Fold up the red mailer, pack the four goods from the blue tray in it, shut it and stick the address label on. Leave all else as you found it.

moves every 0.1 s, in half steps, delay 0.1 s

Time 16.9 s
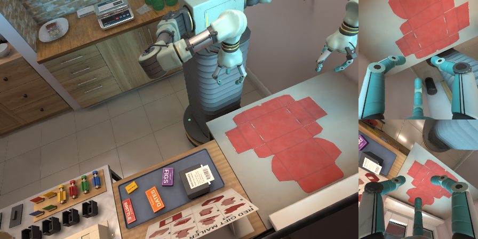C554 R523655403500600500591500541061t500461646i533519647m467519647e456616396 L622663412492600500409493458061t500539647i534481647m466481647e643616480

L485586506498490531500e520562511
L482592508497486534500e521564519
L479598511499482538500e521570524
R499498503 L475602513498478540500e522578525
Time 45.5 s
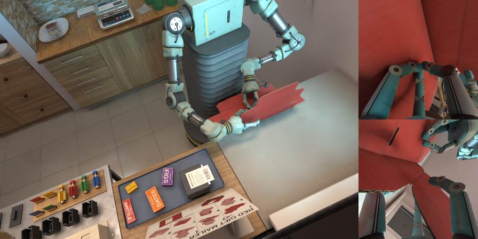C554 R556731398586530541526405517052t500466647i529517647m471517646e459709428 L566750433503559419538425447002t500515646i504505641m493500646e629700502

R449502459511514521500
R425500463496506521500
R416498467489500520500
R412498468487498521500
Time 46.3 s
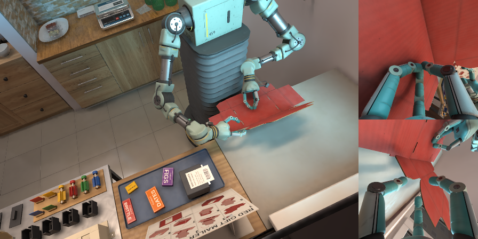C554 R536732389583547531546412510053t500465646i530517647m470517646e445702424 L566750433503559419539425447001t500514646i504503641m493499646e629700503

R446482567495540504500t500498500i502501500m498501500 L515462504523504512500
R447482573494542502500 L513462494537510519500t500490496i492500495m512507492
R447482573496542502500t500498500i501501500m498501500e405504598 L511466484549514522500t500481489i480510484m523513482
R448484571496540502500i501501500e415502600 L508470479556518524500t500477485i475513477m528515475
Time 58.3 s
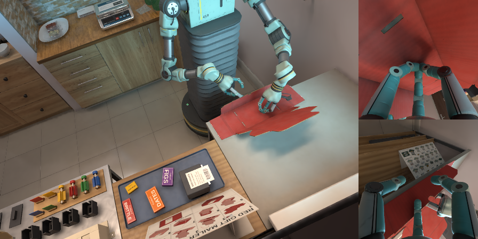C554 R549742458573567485565426483066t500461646i534519647m460521647e446721498 L579750425468592480536492407000t500508645i505500644m496498646e609692507

R493444514m506499499 L501392502
R496450511 L501400502
L500432504
R498482505
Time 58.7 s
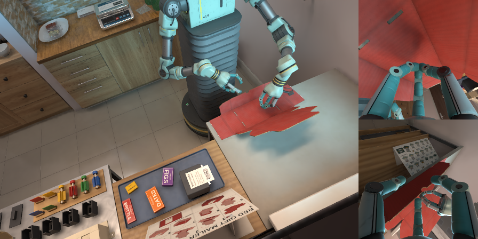C554 R548736461576562482560422484063t500461646i534519647m465520647e443722501 L579738426468593480536493407000t500508645i505500645m496498646e613687506

R499492503
Li470515474m530517472
Lt500482488i477512482m523513480
Lt500488493i484508489m516509488
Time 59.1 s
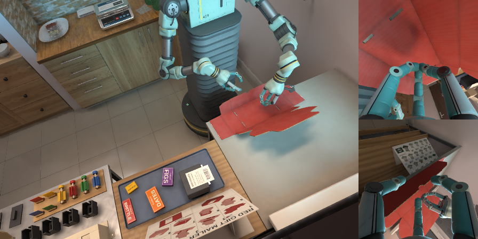C554 R548734461576562482560422484062t500461646i534519647m466520647e443721500 L578734426468593481536493407000t500508645i506500645m496498646e614686505

Lt500495497i492503496m507505495
Lt500499499i498499499m501502498
R501496502 L498496501t500499499i498499499
Lm502502498
hold
L499496503i497500499
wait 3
R490492487506504504500t500505500i495497500m505497500 L508492514509476505500t500498499i498500499
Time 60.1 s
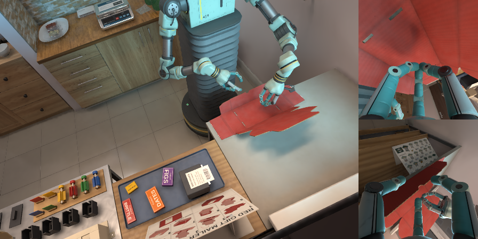C554 R548733461576562482560422484062t500461646i534519647m466520647e444721500 L578734426468593481536493407000t500510646i507498645m493498646e614686505

R482486473510506509500t500511500i489494500m510494500 L519486524518452512500t500504500i504496501m496498500
R468476453517510514500t500511500m510494500 L529482536528428518500t500513501i513491502m486492501
R461472441523510518500t500503500i495497499m505497499e502464414 L534480542531414521500t500517501i517489502m482490501
R456468430529512522500t500512496i484491493m516491493 L538478547536406523500i514491501
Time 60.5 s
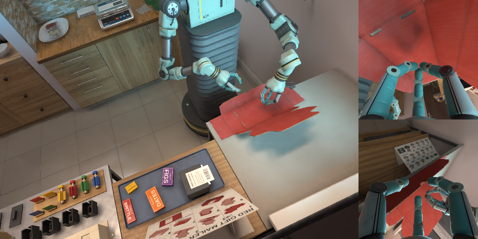C554 R546732458574566483562425479044t500471646i526515647m473515647e443720496 L580733428467593481553502415009t500515646i511495646m490496646e617685507

R455466426532514523500t500502500i496498499m504498499 L539476549536402523500t500506500i507495500m492495500
R451464423533514525500t500510497i488493496m512493496 L540476548537402525500m498498500
R450464421531514526500t500496502i505503503m495503503 L540476548537402525500
R450464421531514526500t500497502i506504503m495503503 L539476549537402525500t500499500e543486544
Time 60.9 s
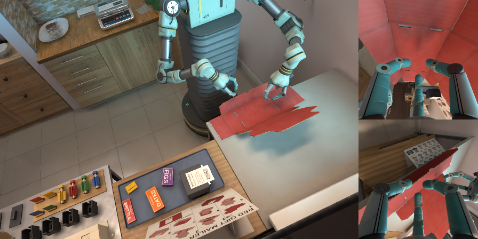C554 R539728447564576490569437463025t500477645i516509644m483510644e443712480 L587730435465592481586523454038t500527647i523486647m476487647e625683514

R450464421533514525500 L539476549539400524500e541486545
R449464422533516525500 L539476549539400524500i499501500m501500500
R448468425533518525500 L539476549537400525500
R447480438534526522500i501500500 L539476549537400525500
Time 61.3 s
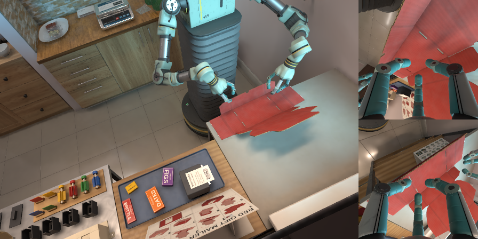C554 R531723435553585499573454449035t500474647i522513647m478512647e441700465 L593726442464591480592539509037t500526647i523486647m476487647e633681521

R444492457532534519500e489452465 L539476549537402525500
R446510482531544515500e478478490 L539476549537402525500
R449524503526548510500 L537476549537402525500
R460536518521548508500 L538478551537400525500
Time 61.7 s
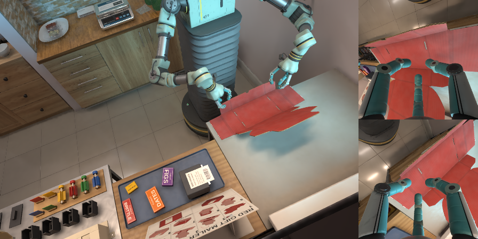C554 R522722427544590507567473431036t500474647i522513647m478513647e439691458 L599723449463590479567542561036t500526647i523487647m477487647e640677530

R468542523516542506500 L536482552537400525500
R485544520511532504500 L533498560536400523500
R496546515508522503500 L527520567536402522500
R508544509 L517546569532410519500
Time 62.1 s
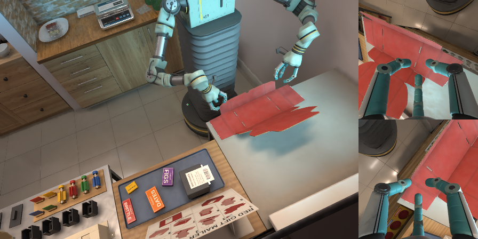C554 R517728429542591506549483415036t500474647i523513647m478513647e434693462 L605721457463590476520533592036t500526647i523487647m477487647e646672539

R514542507 L507564560527422517500
R518542505 L493574538518444512500
R519542505e530530518 L481578512
R519542505 L473578494505486502500
